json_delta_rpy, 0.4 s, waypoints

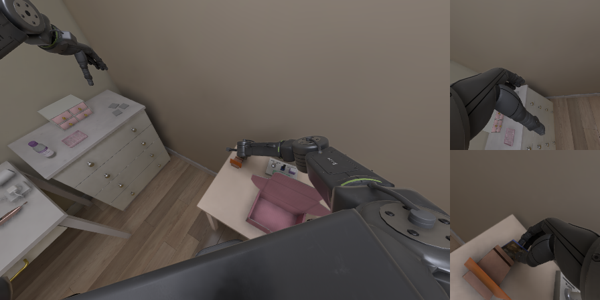R 581 -251 830, 0 1 -100, 83 -56 -1, 11, tips 13 27 104, 20 51 105, 5 51 105, -8 34 55, -18 33 50. L 722 265 1299, 0 0 -100, -98 22 0, 81, tips 13 10 103, 18 -89 104, 3 -90 105, -11 -90 102, -24 -88 86. Base. Head -15 54. Camera 126 -19 1559, 57 -15 -81, -26 -97 0

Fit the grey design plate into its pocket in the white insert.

{"right": {"position": {"x": 0.0, "y": 0.1, "z": 0.0}, "rotation": {"roll": -0.4, "pitch": 0.4, "yaw": -0.2}, "grip": 0.00, "thumb": {"thumb_x": 0.1, "thumb_y": 6.4, "thumb_z": 0.0}, "index": {"index_x": 0.0, "index_y": -6.5, "index_z": 0.0}, "middle": {"middle_x": 0.0, "middle_y": -7.5, "middle_z": 0.0}, "ring": {"ring_x": 0.0, "ring_y": -0.1, "ring_z": 0.0}, "little": {"little_x": 0.2, "little_y": 0.0, "little_z": 0.1}}, "left": {"position": {"x": 0.1, "y": 0.1, "z": -0.1}}, "base": {"forward": 0.1, "left": 0.1, "turn_left": 0.0}, "head": {"pan": 0.4, "tilt": -0.3}}
